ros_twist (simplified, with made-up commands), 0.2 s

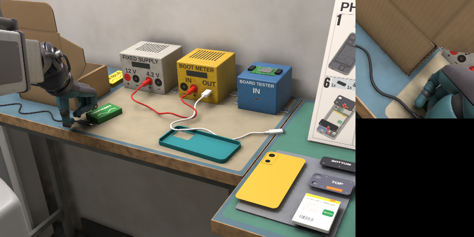R 609 308 6, 0 3 -100, 98 19 0, 5, tips 17 31 104, 18 64 105, 6 37 87, -9 32 78, -19 32 71. Base. Camera -91 -433 505, 75 48 -46, 50 -86 -8

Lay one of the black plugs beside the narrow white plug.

twist: {linear: {x: -0.012, y: 0.000, z: -0.042}, angular: {x: 0.01, y: 0.01, z: -0.02}}
gripper: {position: 0.005}
thumb: {thumb_x: 0.000, thumb_y: 0.000, thumb_z: 0.000}
index: {index_x: 0.000, index_y: 0.000, index_z: 0.000}
middle: {middle_x: 0.000, middle_y: 0.000, middle_z: 0.000}
ring: {ring_x: 0.000, ring_y: 0.000, ring_z: 0.000}
little: {little_x: 0.000, little_y: 0.000, little_z: 0.000}
cmd_vel: {linear: {x: 0.000, y: 0.000}, angular: {z: 0.00}}
